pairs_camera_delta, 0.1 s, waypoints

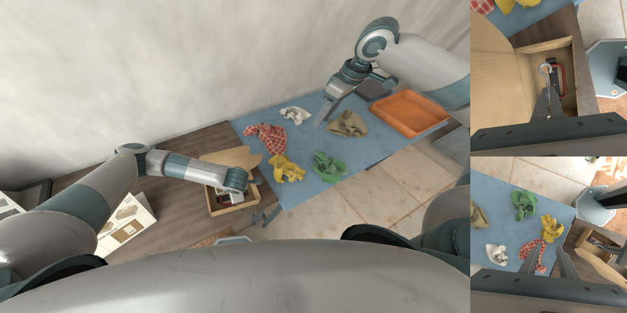R 318 -135 581, -1 51 86, -80 51 -31, 40. L -15 157 735, -7 32 95, 26 92 -29, 7. Base. Head -6 57. Camera 812, 0 -54 -84

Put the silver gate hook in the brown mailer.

R: position x=+1 y=+0 z=+0 | L: position x=-5 y=+4 z=+42 rotation rx=-0.6 ry=+0.0 rz=-0.5 grip=-7 | base forward=-1 left=+0 turn_left=+0.0 | head pan=-0.8 tilt=-0.3
